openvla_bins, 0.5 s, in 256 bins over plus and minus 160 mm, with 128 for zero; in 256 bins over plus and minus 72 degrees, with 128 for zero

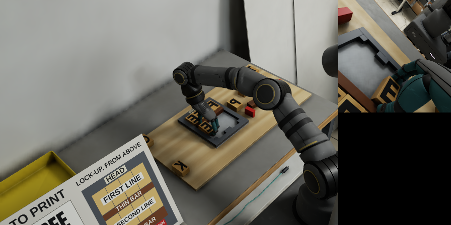R 132 50 1478, 0 66 75, 68 56 -48, 49, tips 12 8 104, 18 69 105, 3 69 105. Base. Camera 1082, -9 -74 -67

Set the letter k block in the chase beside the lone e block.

126 125 122 128 130 130 177 128 126 128 128 131 128 128 130 128 128 128 128
